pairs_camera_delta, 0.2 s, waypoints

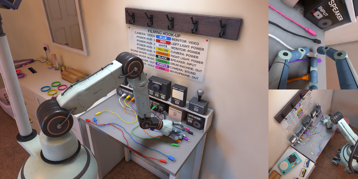R 273 251 1201, 86 34 39, 40 2 -92, 22, tips 0 -19 147, 17 9 146, -16 11 147. Base. Camera 863, -4 -86 -51

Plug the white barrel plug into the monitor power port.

position x=-3 y=-11 z=-8 rotation rx=+0.2 ry=+6.0 rz=+5.6 grip=+2 thumb thumb_x=+0 thumb_y=+0 thumb_z=+0 index index_x=+0 index_y=+0 index_z=+0 middle middle_x=-3 middle_y=-2 middle_z=+1 | base forward=+0 left=+0 turn_left=+0.0
